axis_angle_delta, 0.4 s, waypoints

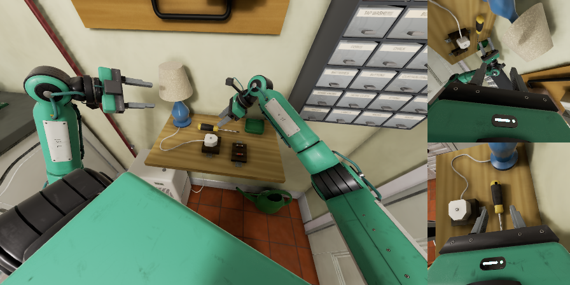R 574 256 926, -23 60 -77, 93 36 0, 50. L 383 421 1094, 80 -45 -39, 57 42 70, 54. Camera 123 41 1331, 58 32 -75, 49 -87 0

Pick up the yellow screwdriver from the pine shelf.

right position: 0.0 0.0 0.0; rotation: -0.06 0.08 0.99 0.5; gripper: 4.6
left position: 0.0 -0.1 0.1
